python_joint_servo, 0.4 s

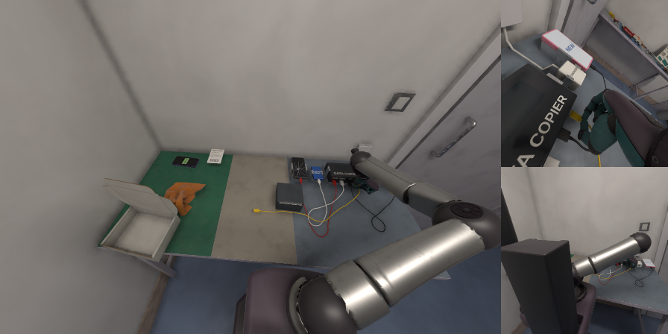R joints 61 70 63 80 83 -75 -70, 565 -336 38, 3 8 -100, -1 -100 -8, 0, tips 17 39 107, 19 52 109, 7 45 63, -10 43 56, -22 42 51. Torso joints 663. Base. Camera 22 159 729, 68 7 -73, 10 -100 0
arm.servo_j([1.063, 1.215, 1.092, 1.390, 1.452, -1.318, -1.213])
arm.gripper.move(0.000)
arm.move_thumb(0.017, 0.039, 0.107)
arm.move_index(0.019, 0.052, 0.109)
arm.move_middle(0.007, 0.045, 0.063)
arm.move_ring(-0.010, 0.043, 0.056)
arm.move_little(-0.022, 0.042, 0.051)
torso.move(0.663)
base.move(0.000, 0.000, 0.000)

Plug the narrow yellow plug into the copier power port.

arm.servo_j([1.050, 1.220, 1.090, 1.372, 1.454, -1.320, -1.220])
arm.move_thumb(0.019, 0.053, 0.098)
arm.move_index(0.022, 0.038, 0.098)
arm.move_little(-0.021, 0.042, 0.051)
